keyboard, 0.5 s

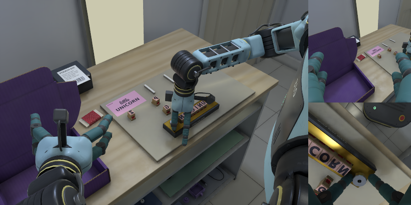R 91 667 619, 0 100 -1, -15 -1 -99, 112, tips 19 -92 115, 19 92 115, -19 23 130, -19 -19 132. L -150 401 356, -14 34 93, 99 12 11, 112, tips 19 66 131, 19 -66 131, -19 -66 131, -19 66 131. Base. Camera 720, 1 68 73, 100 -1 0

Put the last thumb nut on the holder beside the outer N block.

R> a1 r16 w5 i1 q17 x1 ring 0 -5 -1
